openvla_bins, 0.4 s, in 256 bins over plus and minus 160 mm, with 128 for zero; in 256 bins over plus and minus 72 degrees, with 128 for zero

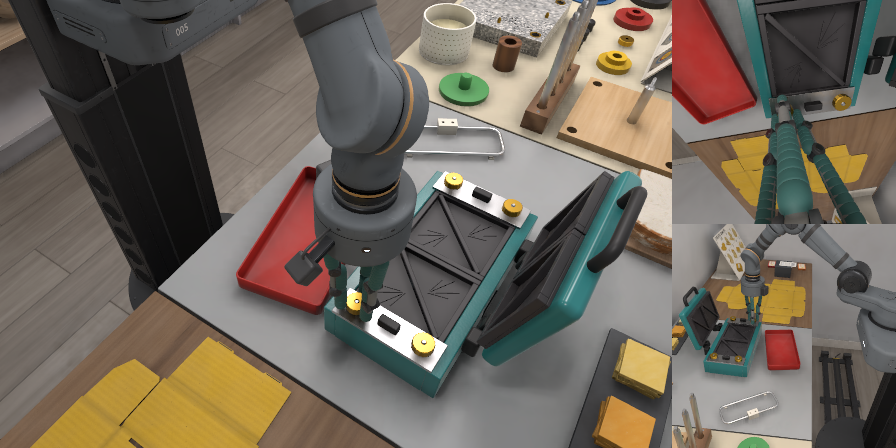R 27 94 650, -1 64 77, 100 -1 1, 25. Base. Camera 647, 1 -64 -77

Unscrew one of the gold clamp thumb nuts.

128 128 128 128 128 128 80 128 128 128
